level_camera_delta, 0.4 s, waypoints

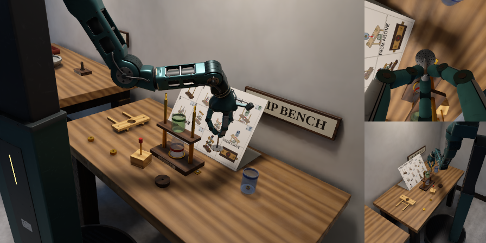R 165 511 935, 1 100 0, -77 0 -64, 8, tips 0 -12 152, 11 6 152, -11 7 151. Base. Camera 687, 3 45 89, 100 -6 0

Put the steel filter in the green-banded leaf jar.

R436397564500488501492t500511494i485491491m514492491 B500500500
